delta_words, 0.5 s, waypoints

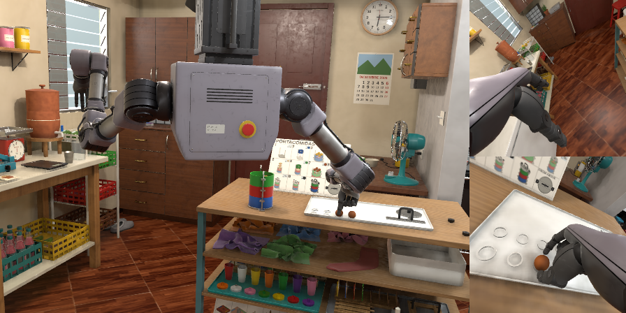R 490 545 1788, -18 98 2, 51 7 86, 21, tips 15 22 124, 23 71 125, 5 44 74, -11 40 67, -27 38 60. L -575 143 1688, 0 100 0, 22 0 -98, 96, tips 15 12 123, 26 -105 124, 5 -106 125, -16 -106 122, -40 -102 103. Base. Camera 1357, 1 18 98, 100 -4 0

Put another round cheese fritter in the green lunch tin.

R up 1 tipaway 0 close 8t500507500i500496500m500500499r500500500l500500500 B500500500
